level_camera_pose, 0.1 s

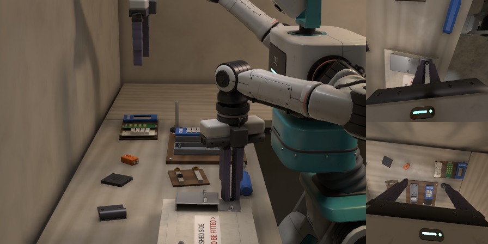R -118 292 1649, 0 100 0, 7 0 100, 128. L 102 506 1167, 0 100 0, 95 0 32, 12. Base. Camera 560, 0 28 96, 100 0 0
R471573662500600500507500600128 L525626542500600500595500532012 B500500500

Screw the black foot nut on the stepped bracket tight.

L525626542500600500599500484000
